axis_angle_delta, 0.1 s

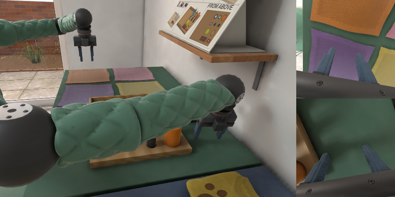R 953 -383 41, 5 30 -95, 98 -18 -1, 71. L 554 238 153, 0 1 -100, 100 0 0, 44. Base. Camera 587 -893 460, 24 86 -44, 97 -25 4

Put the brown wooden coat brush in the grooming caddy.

right position: 0.6 4.4 -0.1; rotation: 0.35 -0.90 -0.24 0.2
left position: 0.0 0.0 0.0
base: 0.0 0.0 0.0
